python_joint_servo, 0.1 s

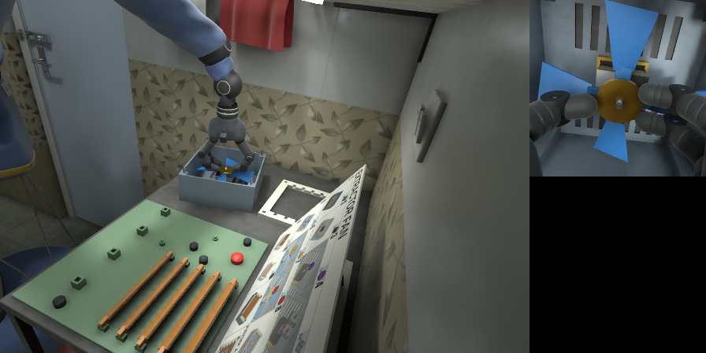R joints -16 131 -4 112 -51 26 -7, 613 -621 68, 4 0 -100, -70 71 -3, 37, tips 0 -31 159, 15 29 161, -15 29 160. Torso joints 533. Base. Camera 143 -1279 521, 60 62 -50, 76 -65 11
arm.servo_j([-0.283, 2.287, -0.062, 1.955, -0.887, 0.454, -0.127])
arm.gripper.move(0.037)
arm.move_thumb(0.000, -0.031, 0.159)
arm.move_index(0.015, 0.029, 0.161)
arm.move_middle(-0.015, 0.029, 0.160)
torso.move(0.533)
base.move(0.000, 0.000, 0.000)

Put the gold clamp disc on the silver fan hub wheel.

arm.servo_j([-0.282, 2.288, -0.062, 1.955, -0.887, 0.455, -0.127])
arm.gripper.move(0.039)
arm.move_thumb(0.000, -0.033, 0.159)
arm.move_index(0.015, 0.031, 0.161)
arm.move_middle(-0.015, 0.031, 0.160)
